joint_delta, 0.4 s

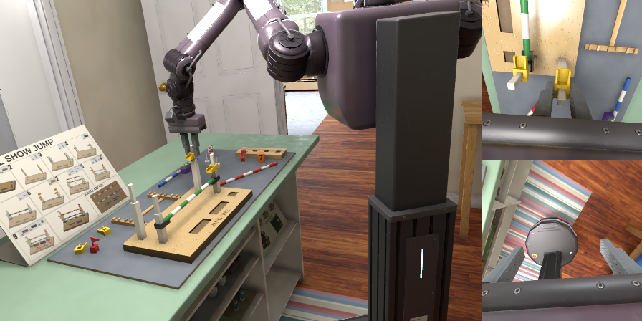R joints 122 36 -106 113 -84 25 165, 420 -136 1099, 0 0 -100, 0 -100 0, 110. L joints 129 6 119 118 47 19 116, 308 489 986, 4 -3 -100, 55 83 0, 22. Torso joints 765. Base. Camera -910 471 1379, 93 -10 -34, -15 -98 -11

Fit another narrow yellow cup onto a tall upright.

R500499500499500500500500 L482513514493494479499492
